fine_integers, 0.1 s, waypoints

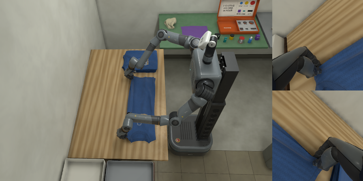R 631 -265 35, -31 0 -95, 95 2 -31, 2, tips 16 32 124, 24 50 125, 6 50 125, -13 48 121. L 646 330 38, -31 -1 -95, -95 -3 31, 0, tips 15 -37 124, 24 -52 125, 6 -52 125, -13 -48 121. Base. Camera 443 1104 1758, 6 -58 -81, -100 -4 -5
63057,-26487,3499,-20251,-20750,3253,154,1611,3191,12404,2369,4969,12470,560,5021,12484,-1265,4814,12139,64640,33019,3824,20740,-20167,-3167,0,1520,-3737,12407,2387,-5167,12525,560,-5175,12466,-1261,-4764,12118,0,0,0

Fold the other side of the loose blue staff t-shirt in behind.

63631,-26390,3204,-20277,-20786,3251,0,2031,6399,11103,2263,3195,11645,560,4040,11975,-1218,4790,12126,65139,32936,3595,20912,-20372,-2879,88,2096,-6898,10952,2184,-3235,11616,560,-4314,12029,-1315,-4753,12120,-34,0,1
